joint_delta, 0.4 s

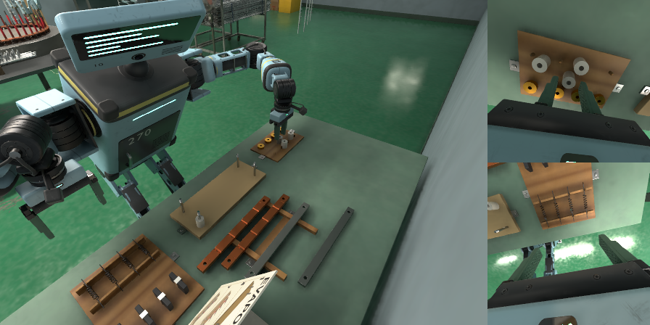R joints 122 80 -61 131 110 -112 55, 340 -361 208, 1 0 -100, 0 -100 0, 110. L joints 129 79 -103 119 89 -85 39, 418 405 43, -1 0 -100, 0 -100 0, 40. Torso joints 353. Base. Camera 879 -412 674, -48 59 -65, 78 62 -2

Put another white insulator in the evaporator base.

L472496490495477531502500
